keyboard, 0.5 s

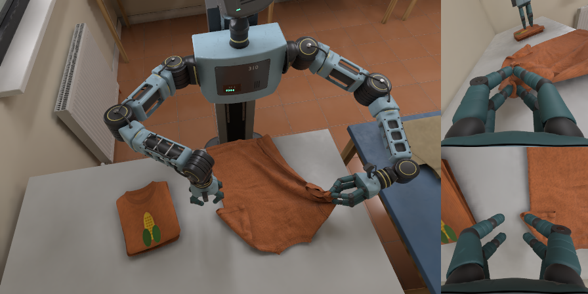R -97 832 328, 0 100 0, 99 0 14, 30, tips 19 -23 131, 19 23 131, -19 23 131, -19 -23 131. L 319 825 319, -94 26 -24, -15 33 93, 0, tips 19 5 132, 19 -10 132, -19 -8 133, -19 7 133. Base. Camera 1753, -5 84 53, 100 6 0

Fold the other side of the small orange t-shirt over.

L> d8 f4 w2 k1 j2
